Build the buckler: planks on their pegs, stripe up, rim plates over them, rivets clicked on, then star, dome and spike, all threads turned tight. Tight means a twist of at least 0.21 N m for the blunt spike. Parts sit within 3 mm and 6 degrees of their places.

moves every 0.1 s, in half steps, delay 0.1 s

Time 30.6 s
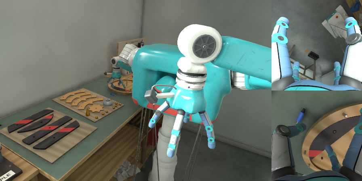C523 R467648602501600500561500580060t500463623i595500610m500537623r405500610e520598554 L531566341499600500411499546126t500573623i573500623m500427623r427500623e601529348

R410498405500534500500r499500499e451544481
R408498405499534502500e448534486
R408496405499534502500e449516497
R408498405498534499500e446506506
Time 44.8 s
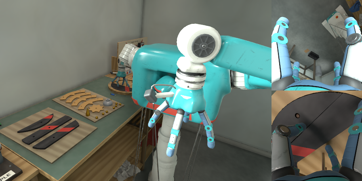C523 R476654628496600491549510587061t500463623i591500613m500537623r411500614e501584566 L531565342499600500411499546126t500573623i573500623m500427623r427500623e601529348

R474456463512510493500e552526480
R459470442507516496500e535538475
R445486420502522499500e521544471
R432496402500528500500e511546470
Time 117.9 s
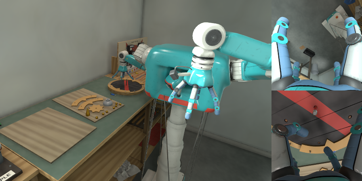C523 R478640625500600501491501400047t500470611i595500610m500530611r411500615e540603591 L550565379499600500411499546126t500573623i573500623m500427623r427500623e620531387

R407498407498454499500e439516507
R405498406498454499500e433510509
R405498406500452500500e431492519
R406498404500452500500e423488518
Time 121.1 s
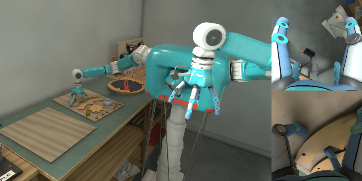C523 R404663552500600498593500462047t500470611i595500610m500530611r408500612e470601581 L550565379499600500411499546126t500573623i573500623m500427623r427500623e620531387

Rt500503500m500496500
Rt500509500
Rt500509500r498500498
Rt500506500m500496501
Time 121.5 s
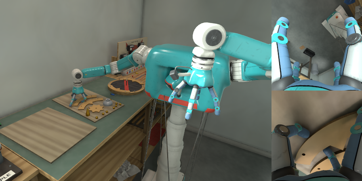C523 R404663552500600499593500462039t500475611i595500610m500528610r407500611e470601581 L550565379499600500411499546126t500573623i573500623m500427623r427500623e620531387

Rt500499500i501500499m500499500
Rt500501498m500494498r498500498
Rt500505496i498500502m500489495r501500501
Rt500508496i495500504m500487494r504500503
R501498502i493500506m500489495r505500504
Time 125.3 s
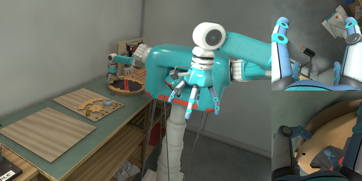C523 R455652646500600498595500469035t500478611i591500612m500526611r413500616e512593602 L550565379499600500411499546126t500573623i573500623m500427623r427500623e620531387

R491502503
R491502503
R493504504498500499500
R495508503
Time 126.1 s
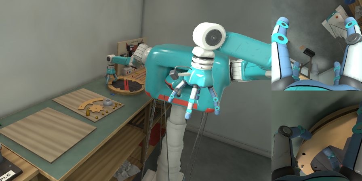C523 R452655647501600497595498468035t500478611i591500612m500526611r413500616e506593601 L550565379499600500411499546126t500573623i573500623m500427623r427500623e620531387

R500510500
R500510500
R500508500
R500508500
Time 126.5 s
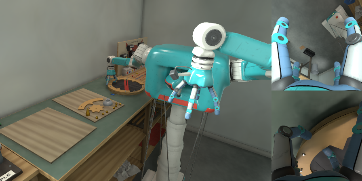C523 R453658647501600497595498469035t500478611i591500612m500526611r413500616e505593601 L550565379499600500411499546126t500573623i573500623m500427623r427500623e620531387

hold
hold
hold
Rt500503499i497500502m500492496r499500500
Rt500501500i499500500m500499500
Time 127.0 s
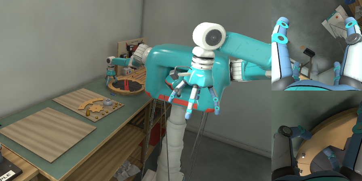C523 R452659647501600497595498469035t500478611i591500612m500526611r413500616e505594601 L550565379499600500411499546126t500573623i573500623m500427623r427500623e620531387

Rt500499500i500500501m500501500
Rt500497500m500502500r499500499
Rt500496500m500503500r498500498
Rt500496500m500503501r497500498
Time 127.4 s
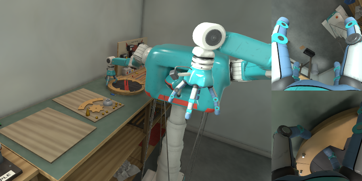C523 R452659647501600497595498468039t500476611i592500612m500529611r412500615e505594601 L550565379499600500411499546126t500573623i573500623m500427623r427500623e620531387

Ri500500499r500500501
Ri499500500m500500499r500500501
R500494500r503500503
R500484500i499500501r503500502
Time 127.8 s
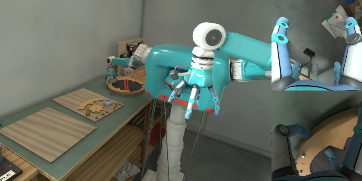C523 R452659647501600497595498469044t500473611i591500612m500530612r410500614e505594601 L550565379499600500411499546126t500573623i573500623m500427623r427500623e620531387

R500464500502500501500r502500501
R502444499504500501500t500498500i502500499r497500498e520488508
R502436499504500501500t500497500i503500497r493500495e520486508
R500438500i504500497r493500494
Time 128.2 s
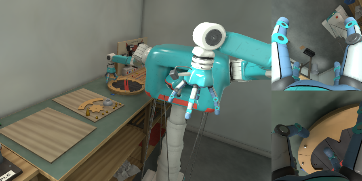C523 R453650647500600499595499468045t500472611i592500612m500530611r411500615e507592602 L550565379499600500411499546126t500573623i573500623m500427623r427500623e620531387

R500450500502500501500i503500497r495500495
R500462500i503500498
R500476500r498500498
R500486500r498500498
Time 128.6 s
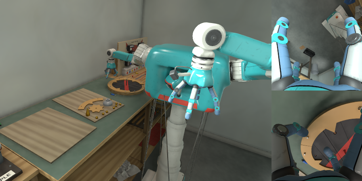C523 R453641647500600500595500468047t500470611i596500609m500530611r408500612e510588604 L550565379499600500411499546126t500573623i573500623m500427623r427500623e620531387

Rr498500498
hold
hold
Rr496500497 B502500500
B509500501
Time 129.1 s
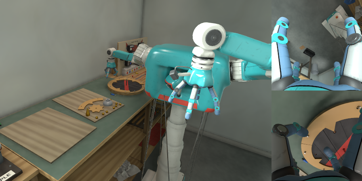C523 R453640647500600500595500468047t500470611i596500608m500530611r410500614e511587604 L550565379499600500411499546126t500573623i573500623m500427623r427500623e620531387

B518500501
Rr497500497 B528500502
Rr497500497 B538500503
Rr497500497 B547500505
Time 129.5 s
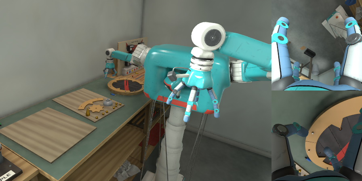C523 R449640640500600500595500468047t500470611i596500608m500530611r407500611e507587597 L547565373499600500411499546126t500573623i573500623m500427623r427500623e616531380

Rr498500498 B555501506
B561501506
B564500505
Rr498500498 B567500505
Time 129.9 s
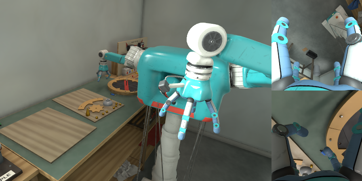C523 R437640618500600500595500470047t500470611i596500608m500530611r408500612e496587576 L538565352499600500411499545126t500573623i573500623m500427623r427500623e608531360

Rr498500498 B568500506
Rr498500498 B567501505
B564501504
B561501503
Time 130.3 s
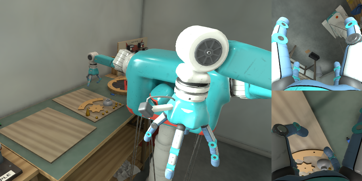C523 R422640590500600500596500471047t500470611i596500608m500530611r410500613e481587549 L527566325499600500410499543126t500573623i573500623m500427623r427500623e596531335

Rr496500497 B554501501
B546501501
B537501500
Rr497500497 B527501499
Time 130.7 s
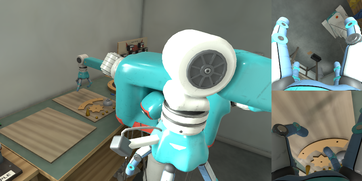C523 R410640567500600501596500472047t500470611i596500608m500530611r408500613e470587527 L518566303500600500409499542126t500573623i573500623m500427623r427500623e588531314

Rr497500497 B517501498
Rr497500497
Rr498500498
hold
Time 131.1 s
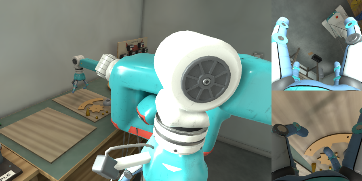C523 R406640560500600500596500472047t500470611i596500608m500530611r407500612e466587520 L515566296499600500409499542126t500573623i573500623m500427623r427500623e584531307

hold
Rr498500498
Rr496500496
hold
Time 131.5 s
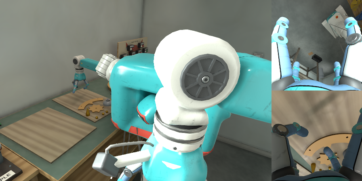C523 R407640560500600500596500472047t500470611i596500608m500530611r408500613e466587520 L515565296499600500409499542126t500573623i573500623m500427623r427500623e584531307

hold
hold
hold
B499500500
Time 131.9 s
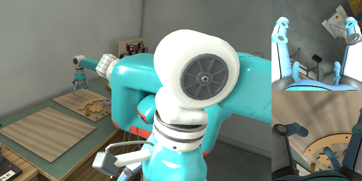C523 R407640561500600500596500472047t500470611i596500608m500530611r408500612e467587520 L515565297499600500409499542126t500573623i573500623m500427623r427500623e584531307

B495500497
B487500493
B478500490
B469499487
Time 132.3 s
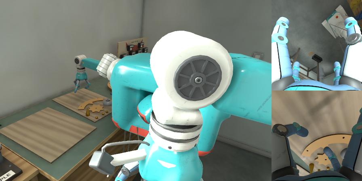C523 R410640564500600501596500471047t500470611i596500608m500530611r408500612e470587524 L514566298500600500410499544126t500573623i573500623m500427623r427500623e584531309

B460499482
B453499475
R503500505 L501496504 B447499469
R503498503 B441499464
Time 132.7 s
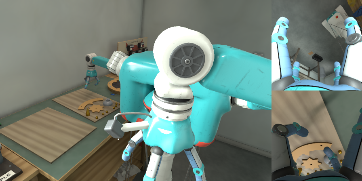C523 R426640585500600500594500466047t500470611i596500608m500530611r408500612e483587541 L516565315499600500412499548126t500573623i573500623m500427623r427500623e586531321

R503498503 B437499460
B432499455
L500498502 B430499451
R502498502 B430500448
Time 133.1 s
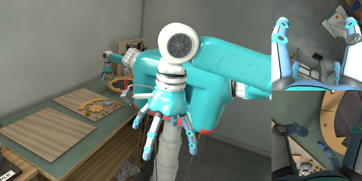C523 R453640618500600500591500458047t500470611i596500608m500530611r408500612e506587569 L521565341499600500417499555126t500573623i573500623m500427623r427500623e591531341

B431500445
R500498500 B432502445
B434502446
B439502449
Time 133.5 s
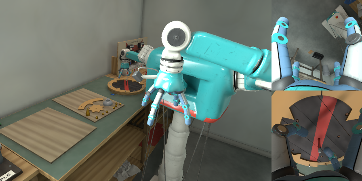C523 R489640653500600500586500449047t500470611i596500608m500530611r408500612e536587598 L526565370500600500423500564126t500573623i573500623m500427623r427500623e596531363

B444502452
R498498498 B451503456
B458504463
L500500496 B465504470
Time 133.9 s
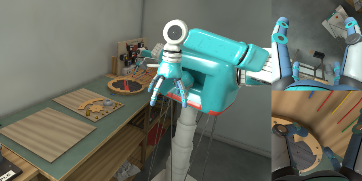C523 R523640679500600500580500440047t500470611i596500608m500530611r408500612e564587620 L531565395499600500430500571126t500573623i573500623m500427623r427500623e600531380

R498498498 B474504479
R496498496 B483504488
R494496494 L498500494
hold
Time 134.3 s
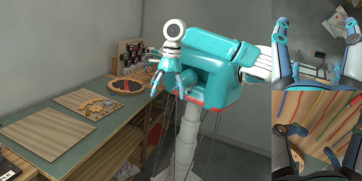C523 R543640692500600500576500435047t500470611i596500608m500530611r408500612e581587630 L533565407499600500435500576126t500573623i573500623m500427623r427500623e600531388

hold
hold
R502500504
hold
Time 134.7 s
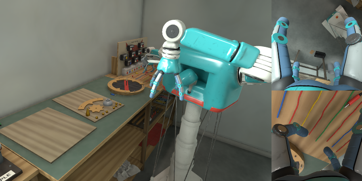C523 R543640692500600500576500435047t500470611i596500608m500530611r408500612e581587631 L533566407500600500435499576126t500573623i573500623m500427623r427500623e601531388

hold
R489498487 B500500500
R480498474
R462500451500502500500
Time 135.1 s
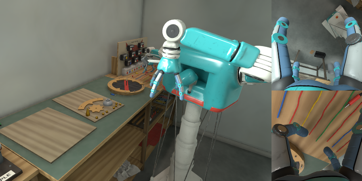C523 R542640691500600500576500435047t500470611i596500608m500530611r408500612e581587630 L533565407499600500435499576126t500573623i573500623m500427623r427500623e601531388

R444498431
R426498412500502500500e499536484
R417498401498504500500e487540485
R413500395e477538488
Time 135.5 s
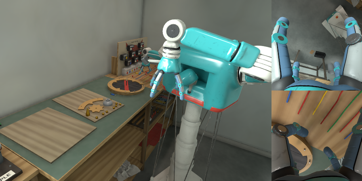C523 R531640677500600501575500434047t500470611i596500608m500530611r408500612e583592628 L533565407499600500435499576126t500573623i573500623m500427623r427500623e601531388

R415500395500502500500e469536491
R415500395500504500500e457538492
R413498395e452522500
R411498395498502500500e449498513
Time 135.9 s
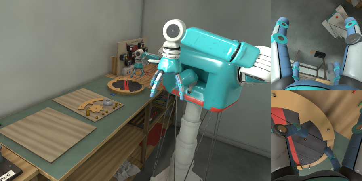C523 R512640654500600501574500432047t500470611i596500608m500530611r408500612e576601625 L533565407499600500435499576126t500573623i573500623m500427623r427500623e601531388

R415498395498502500500e443488517
R414498393498504502500e433484518
R413498395e421478519
R413498395498504500500e409472516
